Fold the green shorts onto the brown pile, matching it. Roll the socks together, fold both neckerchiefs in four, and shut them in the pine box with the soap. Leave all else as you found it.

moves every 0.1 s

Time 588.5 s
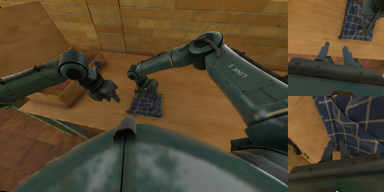C552 R516617344560579488423562516020e543535326 L462589318521596517596483476039e381550282 E492552

R502499499
hold
R501500500
hold
hold
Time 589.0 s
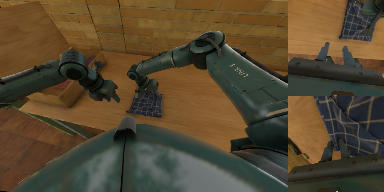C552 R516617343560579488423562516021e544535326 L462589318521596517596483476039e381550282 E492552

R502499499500500502508
R503498499501500505500
R503499499502500509500
R502501499503500513500
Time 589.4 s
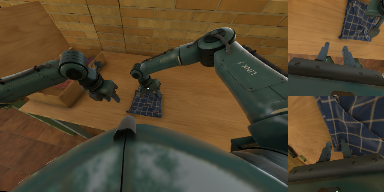C552 R518616343552584489417553517029e549533327 L462589318521596517596483476039e381550282 E492552

R502502500503500516500e533489499
R501502500503500516500
R500502499503500515500
R499502499503500514493
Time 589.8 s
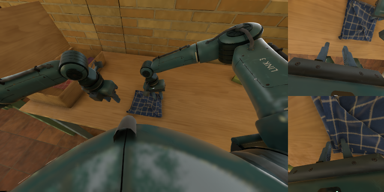C552 R518617343532595494407532519027e562529326 L462589318521596517596483476039e381550282 E492552

R498501500
R497501501500500503491
R496501501
R497500501500500500495
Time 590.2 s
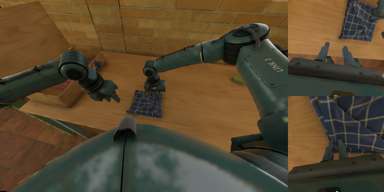C552 R517617343526596494406527519010e566530325 L462589318521596517596483477039e381550282 E492552

R496500501
R496500501500500500495
hold
R499499500
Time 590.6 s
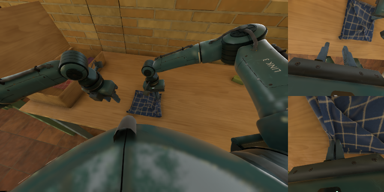C552 R515617344527596495406527519003e565530326 L462589318521596517596483476039e381550282 E492552

R499500500
hold
hold
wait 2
R498495499
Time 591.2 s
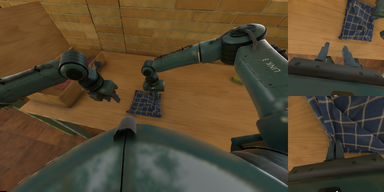C552 R515617344527596494406527519003e564530326 L462589318521596517596483476039e381550282 E492552

R497490498
R496488498
R497488498
R497488498
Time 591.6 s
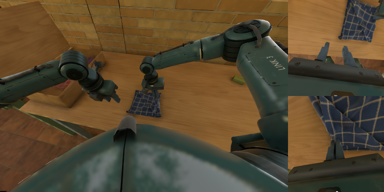C552 R514612343527596495406527519003e564528325 L462589318521596517596483476039e381550282 E492552

R497489498
R498494498
R499498499
hold
